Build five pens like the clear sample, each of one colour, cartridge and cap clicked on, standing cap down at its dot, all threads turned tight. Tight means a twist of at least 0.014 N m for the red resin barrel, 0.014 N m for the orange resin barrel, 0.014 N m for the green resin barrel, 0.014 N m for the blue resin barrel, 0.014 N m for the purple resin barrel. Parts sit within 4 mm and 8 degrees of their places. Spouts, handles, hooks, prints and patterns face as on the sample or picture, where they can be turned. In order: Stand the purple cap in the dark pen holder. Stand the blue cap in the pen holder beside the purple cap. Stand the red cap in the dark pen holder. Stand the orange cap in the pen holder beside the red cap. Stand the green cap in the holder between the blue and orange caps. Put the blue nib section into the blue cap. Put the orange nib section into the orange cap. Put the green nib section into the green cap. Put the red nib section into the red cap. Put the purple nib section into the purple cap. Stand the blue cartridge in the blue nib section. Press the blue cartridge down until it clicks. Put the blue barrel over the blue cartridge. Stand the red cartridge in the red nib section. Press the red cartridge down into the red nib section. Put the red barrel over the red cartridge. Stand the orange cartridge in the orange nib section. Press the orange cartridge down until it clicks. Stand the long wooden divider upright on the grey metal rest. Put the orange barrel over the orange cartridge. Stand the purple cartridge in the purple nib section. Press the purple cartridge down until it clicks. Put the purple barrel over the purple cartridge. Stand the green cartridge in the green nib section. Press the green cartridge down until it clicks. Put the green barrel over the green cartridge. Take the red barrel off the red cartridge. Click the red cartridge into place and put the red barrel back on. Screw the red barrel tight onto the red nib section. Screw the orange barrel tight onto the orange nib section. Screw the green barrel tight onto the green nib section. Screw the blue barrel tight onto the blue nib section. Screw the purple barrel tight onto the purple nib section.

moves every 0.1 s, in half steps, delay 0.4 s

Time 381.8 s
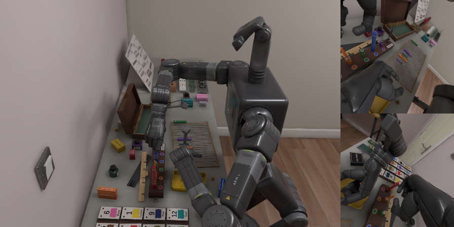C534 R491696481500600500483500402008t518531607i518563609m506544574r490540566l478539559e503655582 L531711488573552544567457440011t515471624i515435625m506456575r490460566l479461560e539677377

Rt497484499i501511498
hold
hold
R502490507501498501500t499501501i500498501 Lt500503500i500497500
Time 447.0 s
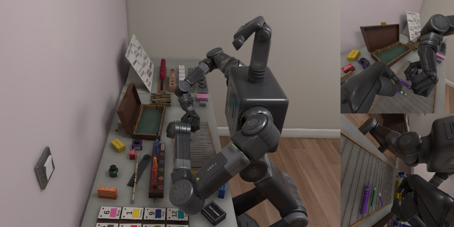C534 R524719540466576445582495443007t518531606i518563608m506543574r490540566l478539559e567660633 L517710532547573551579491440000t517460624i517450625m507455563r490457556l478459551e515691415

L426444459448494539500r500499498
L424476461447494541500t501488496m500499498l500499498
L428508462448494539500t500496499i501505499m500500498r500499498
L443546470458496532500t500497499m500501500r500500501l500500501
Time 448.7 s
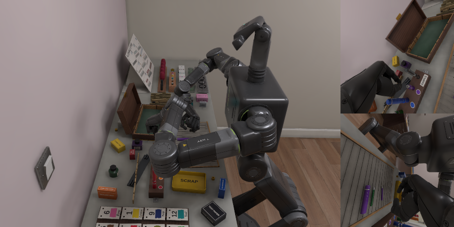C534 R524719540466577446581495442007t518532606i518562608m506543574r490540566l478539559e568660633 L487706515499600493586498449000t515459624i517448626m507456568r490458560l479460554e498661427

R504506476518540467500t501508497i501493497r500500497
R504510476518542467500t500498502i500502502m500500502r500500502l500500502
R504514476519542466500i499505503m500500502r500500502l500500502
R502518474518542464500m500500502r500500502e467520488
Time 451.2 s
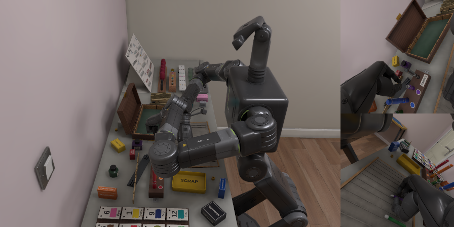C534 R527740529507600495504495400003t518534606i518561608m507543574r490540566l478539560e552678623 L487706515499600493586498449000t515459624i517447626m507456568r490458560l478460555e498661427

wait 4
R501500499
R501502499
R503504497 Li501503499
R501504496
R500504497
R501504499
R501504499
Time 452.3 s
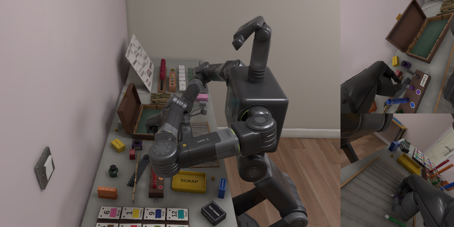C534 R527741529507600495504495400003t518534606i518561608m507543574r490540566l478539560e553678623 L487706515499600493586498449000t515459624i517447626m507456568r490458560l478460555e498661427

R501498499t500499500
hold
hold
hold
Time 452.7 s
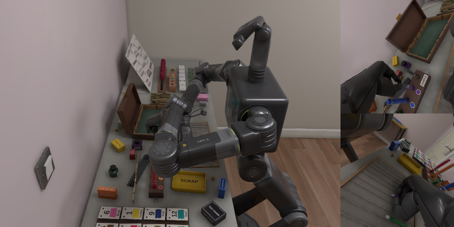C534 R527742529507600495504495400003t518534606i518561608m507543574r490540566l478539560e553678623 L487706515499600493586498449000t515459624i518447626m507456568r490458560l478460555e498661427

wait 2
R501500499t500504500i501496500
R501502499t500505500i501495500
hold
R501502499i500495500
Ri500495500
Rt500497500i500499499
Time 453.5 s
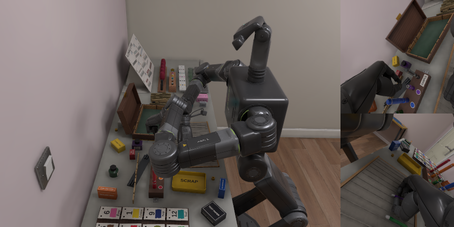C534 R527742529507600495504495400001t518535606i519559608m507543574r490540566l478539560e553678623 L487706515499600493586498449000t515459624i518447626m507456568r490458560l478460555e498661427

Rt500500499i500498498m500500498r500500498l501500498
Rm500500497r500500497
Rt500502499i500497499m500500497l501500497
Rm500500497r500500497
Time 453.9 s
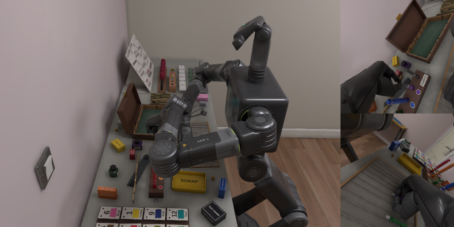C534 R527742529507600495504495400000t517537606i519555608m507543574r490540566l478539560e553678623 L487706515499600493586498449000t515459624i518447626m507456568r490458560l478460555e498661427

Rm500500497r500500497l500500498
Rm500500497l500500498
Li500504499
R500498500m500501498r500501498l500501498
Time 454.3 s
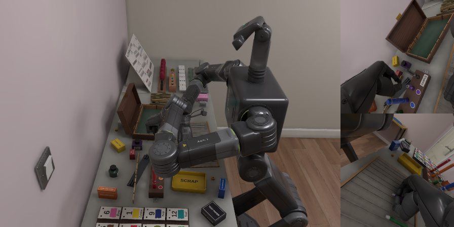C534 R527742529507600495504495400000t518537605i519555607m507543571r490540563l479539557e553678623 L487706515499600493586498449000t515459624i518447626m507456568r490458560l478460555e498661427

R500492497
R501490493
R501492484
R501500484
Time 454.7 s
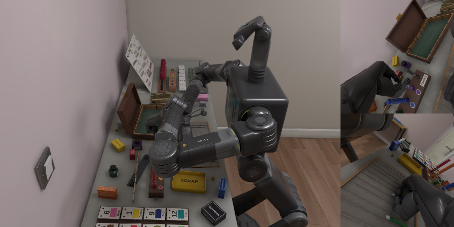C534 R527742529507600495504495400000t518537605i519555608m507544568r490540561l479540555e553678623 L487706515499600493586498449000t515459624i517447626m507456568r490458560l478460555e498661427

R501508490
R501512496
R501508499
R501502499
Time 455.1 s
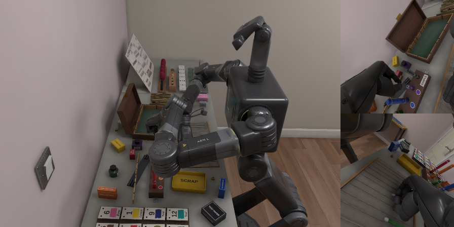C534 R527741527507600495504495400000t518537605i519554608m507544567r490541559l479540554e551679622 L487706516499600493586498449000t515459624i517448626m507456568r490458560l478460555e498661427

R501496499 Li500503499
R501490499
R501484499
R501484499 Li501503499
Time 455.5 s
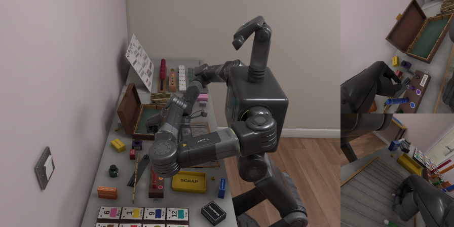C534 R527742527507600495504495400000t518536605i519554607m507544567r490541559l479540554e551680622 L487706516499600493586498449000t515459624i517448626m507456568r490458560l478460555e498661427

R501490499
hold
hold
R500476497497494503500t500504499i500497499r500501500 Lt500498499
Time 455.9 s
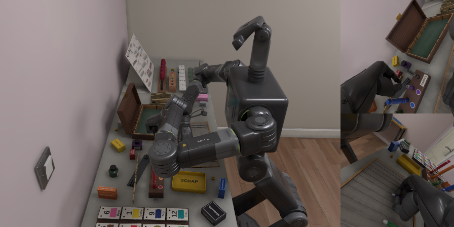C534 R527740527507600495504495400000t518536605i519554607m507544567r490541559l479540554e551679622 L487706515499600493586498449000t515459624i517448626m507456568r490458560l478460555e498661427

R498456493493486507500t501507497i501494497m500500499r499501499 Lt500501499i500499500m500500502r500501502l500501501
R497444489485474516500t501509496i502492496m500500498r499501498l500501499 Lt500508500i499492501m500500505r500500502l500500502
R497448483478462526500i502492495m500500497l500501498 Lt500512500i498488500m500500506r500500502l500500502
R495458482471456536500t501510495i502491495r500501498 Li498489500r500500502l500500502
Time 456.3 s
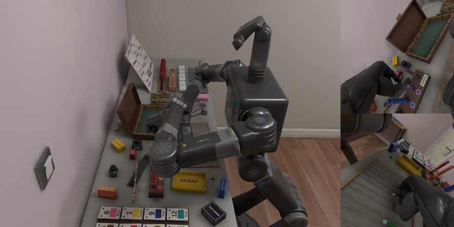C534 R527739527507600495505494400000t518537605i519554607m507544567r490541559l479540554e551679622 L487706515499600493586498449000t515459624i518448626m507456568r490458560l478460555e498661427

R497468480467454540500r500501498 L503496497t500506500l500500502
R497478480467458543500m500501499l500500499 L511484494504506498500t500501500i499498500r500500502
R495486482466462545500 L525474488513514495500r500500502
R494490480467466546500 L548472476525528491500l501501501
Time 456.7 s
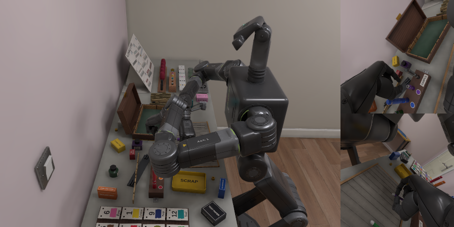C534 R526729524493598481529484406000t518537606i522553608m507544564r490542558l478541552e551676624 L487706515499600493586498449007t515469624i516438626m507456573r490459563l478460557e498661427

R495494482468470547500 L570480467534542485500
R495496479470474549500 L586492463541552484500t500499501r500501501
R497500480471478550500 L593506467544554484500
R495502482471482553500t503510494 L591524474541550484500e570536401
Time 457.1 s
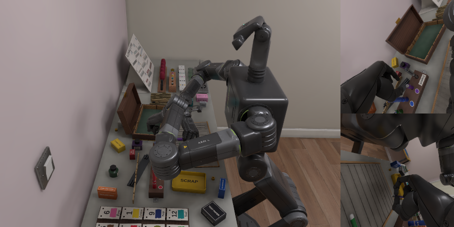C534 R524725519474586455558477422000t517537606i525551607m507545563r490543556l478541551e555676625 L492702514501600501581499441009t515470624i515436626m507456574r490459565l478460559e500661420

R495502485473484551500 L580536483536544485500
R494504486478488543500 L558540495525530488500
R495502487484492534500 L535538504515516493500
R497500492492496520500 L516524507
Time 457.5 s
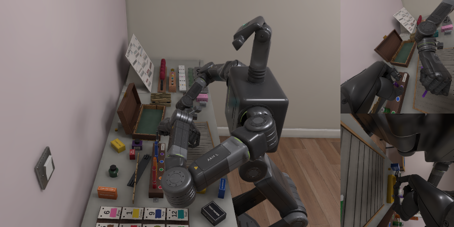C534 R523724515458563435576485437000t517537606i525551607m507545563r490543556l478541551e560680625 L510703509516595525557512418008t515470625i515436626m507456574r490460566l479461559e512669398

hold
Rt504510494i496492495
R500500500500500500500
hold
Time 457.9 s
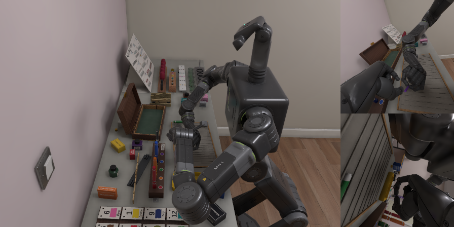C534 R522724512449543425582497443000t518537606i525551607m507545563r490543556l478541551e565684624 L518710509526591534545520413008t515469625i515436626m507456574r490460566l479461559e518674393

Ri500493497
Lt500499500
hold
hold
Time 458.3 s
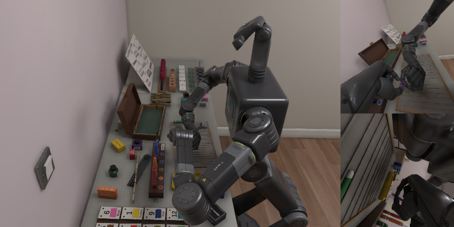C534 R521724512449542425582498443000t519537606i519553608m507545563r490543556l478541551e565684624 L518710509526591534545519413008t515469625i515436626m507456574r490460566l479461559e518674393

Rt501511493i501494496 L499502507492502500500
L497506514483506500500
L499514521476508499500
L502520518470508499500
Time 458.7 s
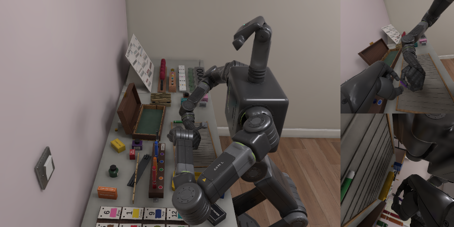C534 R522724512449543425582498443000t520537607i519553608m507545563r490543556l478541551e565684624 L518710509526591534546519413007t515469625i515436626m507456574r490460566l479461559e518674393

L505520513476506499500
L503516506486504500500
L503510500
hold
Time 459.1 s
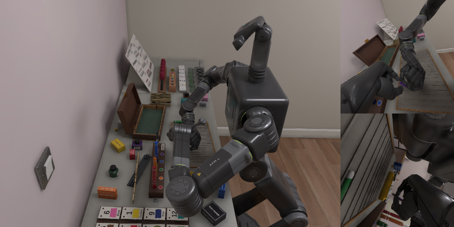C534 R521724512449543425582498443000t520537606i519553608m507545563r490543556l478541551e565684624 L519713512527594519542506409007t515468625i515436626m507456574r490460566l479461559e511672402

hold
hold
Lt500497500i500503500
Lt500495500i500505500
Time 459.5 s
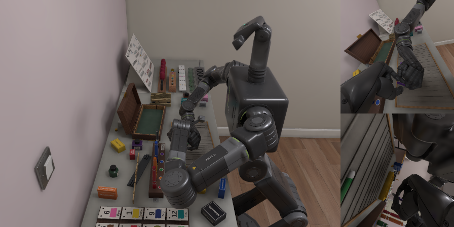C534 R521724512449543425582498443000t520537606i519553608m507545563r490543556l478541551e565684624 L519715513528595512540500408007t515468625i515436626m507456574r490460566l479461559e509672405

Lt500495500
Lt500495500i501506500
Lt500495500i501505500
Lt500495500i501506500
Lt500498499i500503499
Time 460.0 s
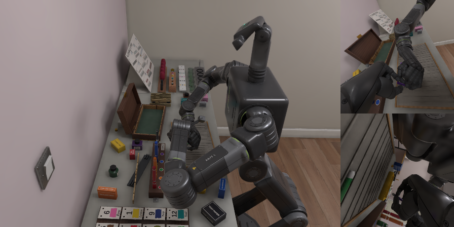C534 R521724512449543425582498443000t520537606i519553608m507545563r490543556l478541551e565684624 L519715513528595513540500408001t515465625i515440626m507456574r490460566l479461559e509672405

Lt500494497i501507497m500500499r500500499l500500499
Lt501492497i502509496m500500497r500500497l500500497
Lt501490497i501506497l501500497
Lt501491498i501504498m500500497r500500497
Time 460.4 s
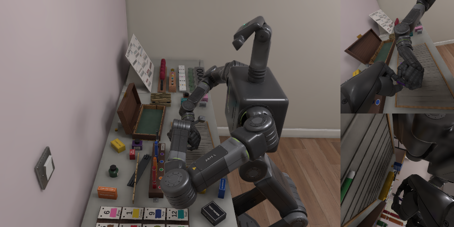C534 R521724512449543425582498443000t520537606i519553608m507545563r490543556l478541551e565684624 L519715513528595513540501408000t515462625i516443627m507456574r490460566l479461559e509672405

Lt500495498i500503498m500500497r500500497l500500498
Lt500501500i500499500m500500499r500500499l500500499
Rt500509495i502492496 Lt500504501i500497501m500500503r500500502l500500502
Lt500509501i499493501m500500504r500500502l500500503
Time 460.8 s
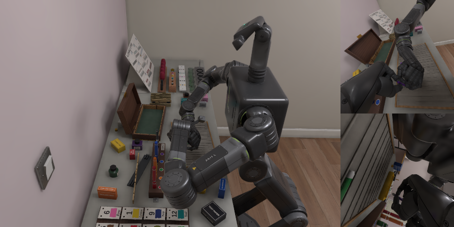C534 R521724512449543425582498443000t520538606i519554608m507545563r490543556l478541551e565684624 L519715513528595513540500408000t515459624i517447625m507456571r491460563l479461557e509672405

Lt500508501i499493501m500500504r500500502
Lt500508500i499495500r500500502l500500502
hold
hold
